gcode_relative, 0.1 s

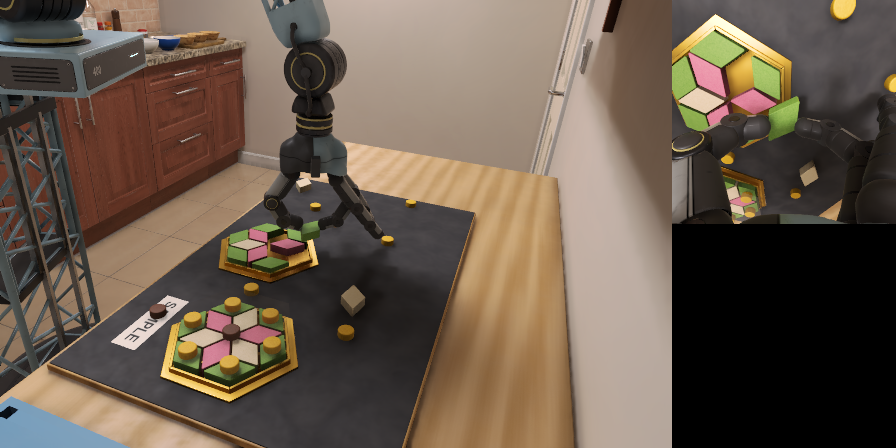R 602 -261 71, 0 0 -100, 100 8 0, 25, tips 0 -27 158, 30 111 168, 0 22 160, -30 116 165. Camera 610 -1038 478, 4 89 -46, 100 -2 5

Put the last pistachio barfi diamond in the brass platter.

G91 G1 X-5.0 Y-7.2 Z-4.8 A-0.6 B-0.1 C1.0 S10.6
